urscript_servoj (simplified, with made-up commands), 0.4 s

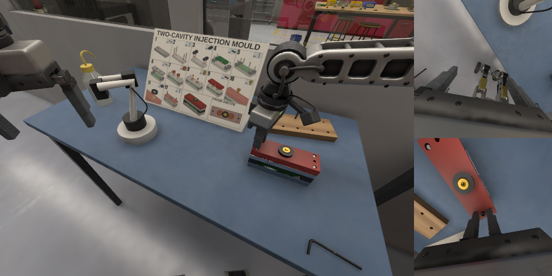R joints 103 44 -105 109 -83 81 -164, 420 -171 928, 0 0 -100, -73 69 0, 18. L joints 120 62 -95 118 -67 103 -111, 349 250 1070, 0 0 -100, 20 -98 0, 110. Torso joints 378. Base. Camera 121 -5 1253, 70 -5 -71, -6 -100 0
right: servoj([1.8024, 0.7703, -1.8402, 1.8981, -1.4444, 1.4148, -2.8587])
right: rq_move(212)
left: servoj([2.0990, 1.0876, -1.6547, 2.0628, -1.1678, 1.7923, -1.9346])
left: rq_move(0)
set_torso([0.378])
set_base([0.000, 0.000, 0.0000])

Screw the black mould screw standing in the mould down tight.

right: servoj([1.8031, 0.7697, -1.8418, 1.8978, -1.4430, 1.4141, -2.8653])
right: rq_move(254)
set_base([0.000, 0.000, 0.0004])
